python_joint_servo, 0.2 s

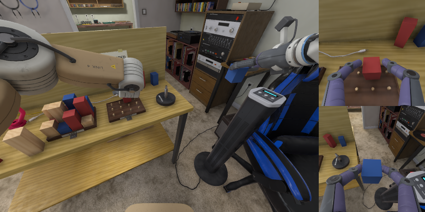R joints 134 56 -90 122 -76 -13 -121, 509 -290 264, 83 13 -55, 16 -99 0, 37, tips 0 -27 146, 0 27 146. L joints 117 -4 -125 76 -74 -25 -74, 622 183 90, 76 35 -55, 42 -91 0, 44, tips 0 31 145, 0 -30 145. Torso joints 365. Base. Head 0 41. Camera 122 -2 421, 75 0 -66, 0 -100 0
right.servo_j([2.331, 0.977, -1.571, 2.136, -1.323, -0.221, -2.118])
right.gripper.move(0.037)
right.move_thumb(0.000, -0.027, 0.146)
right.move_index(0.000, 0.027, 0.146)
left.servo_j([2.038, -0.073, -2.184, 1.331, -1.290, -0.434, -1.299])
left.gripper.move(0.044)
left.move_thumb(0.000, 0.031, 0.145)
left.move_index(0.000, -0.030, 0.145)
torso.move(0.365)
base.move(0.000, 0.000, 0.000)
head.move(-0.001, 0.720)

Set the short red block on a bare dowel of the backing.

right.gripper.move(0.022)
right.move_thumb(0.000, -0.019, 0.144)
right.move_index(0.000, 0.014, 0.143)
left.servo_j([2.043, -0.073, -2.182, 1.329, -1.291, -0.429, -1.303])
left.gripper.move(0.046)
left.move_thumb(0.000, 0.032, 0.145)
left.move_index(0.000, -0.031, 0.146)
